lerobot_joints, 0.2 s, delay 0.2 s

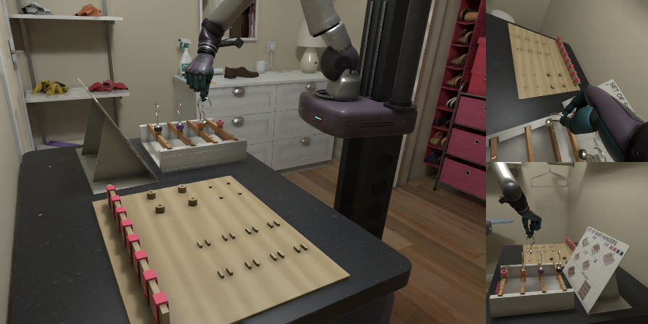R joints 17 29 -26 104 56 68 -129, 447 -155 980, 2 0 -100, 55 84 1, 0, tips 15 40 125, 16 53 125, 6 43 68, -10 37 63, -21 40 55. Torso joints 692. Base. Camera 649 987 1223, -27 -89 -37, -96 28 3
{"j1.pos": 17.0, "j2.pos": 29.5, "j3.pos": -26.3, "j4.pos": 104.5, "j5.pos": 55.6, "j6.pos": 68.0, "j7.pos": -129.3, "grip.pos": 0, "thumb_x.pos": 14.8, "thumb_y.pos": 40.0, "thumb_z.pos": 124.5, "index_x.pos": 16.5, "index_y.pos": 52.8, "index_z.pos": 125.3, "middle_x.pos": 6.1, "middle_y.pos": 43.1, "middle_z.pos": 68.3, "ring_x.pos": -9.5, "ring_y.pos": 37.2, "ring_z.pos": 62.5, "little_x.pos": -20.7, "little_y.pos": 40.2, "little_z.pos": 54.5, "t1.pos": 692.2, "forward.pos": 0.0, "left.pos": 0.0, "turn_left.pos": 0.0}

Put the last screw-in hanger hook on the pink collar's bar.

{"j1.pos": 33.1, "j2.pos": 37.9, "j3.pos": -27.9, "j4.pos": 89.2, "j5.pos": 42.8, "j6.pos": 87.9, "j7.pos": -147.0, "grip.pos": 0, "thumb_x.pos": 15.8, "thumb_y.pos": 49.2, "thumb_z.pos": 121.5, "index_x.pos": 17.9, "index_y.pos": 44.6, "index_z.pos": 122.4, "middle_x.pos": 6.0, "middle_y.pos": 43.1, "middle_z.pos": 68.4, "ring_x.pos": -9.7, "ring_y.pos": 37.7, "ring_z.pos": 62.4, "little_x.pos": -20.4, "little_y.pos": 40.2, "little_z.pos": 54.4, "t1.pos": 691.9, "forward.pos": 0.0, "left.pos": 0.0, "turn_left.pos": 0.0}
